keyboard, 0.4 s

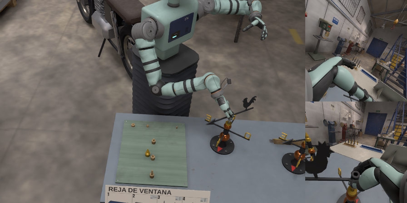R 444 1130 1127, 59 81 0, 0 0 -100, 13, tips 13 29 104, 20 54 105, 5 57 105. L 531 803 1371, -61 31 -73, -76 3 65, 81, tips 13 10 103, 18 -89 104, 3 -89 105. Base. Camera 2124, 3 68 73, 100 -4 0

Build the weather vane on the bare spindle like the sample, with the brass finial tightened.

R> f27 x13
